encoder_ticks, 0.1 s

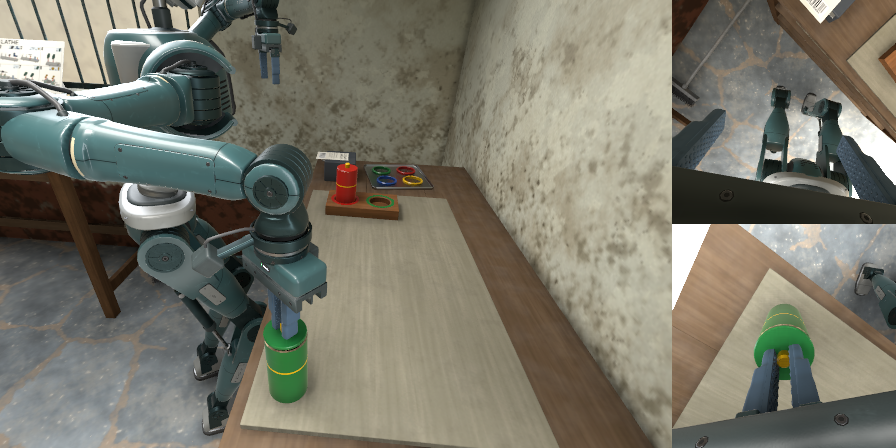R joints 86 136 -92 103 -89 86 -50, 79 -639 967, -1 0 -100, -30 95 0, 12. L joints 127 48 -93 123 -56 97 -104, 313 163 1160, 0 0 -100, 0 -100 0, 110. Torso joints 413. Base. Camera -18 -962 1321, 40 76 -51, 90 -44 4
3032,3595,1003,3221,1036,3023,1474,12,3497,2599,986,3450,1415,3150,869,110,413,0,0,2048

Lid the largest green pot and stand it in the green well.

3034,3594,992,3220,1033,3014,1475,0,3497,2599,986,3450,1415,3150,869,110,413,0,0,2048
